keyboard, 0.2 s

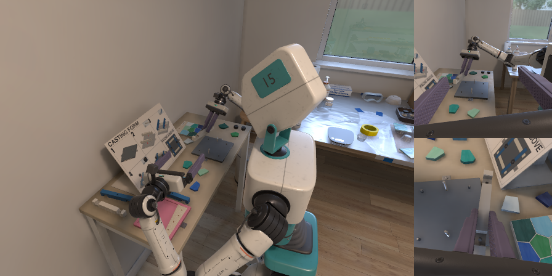R -7 759 1188, -45 73 -52, -75 0 66, 19. L -83 548 675, 37 7 93, 92 -19 -35, 128. Base. Camera 844, 0 57 82, 100 0 0

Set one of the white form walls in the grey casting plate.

R> a2 f9 s21 q10 x19
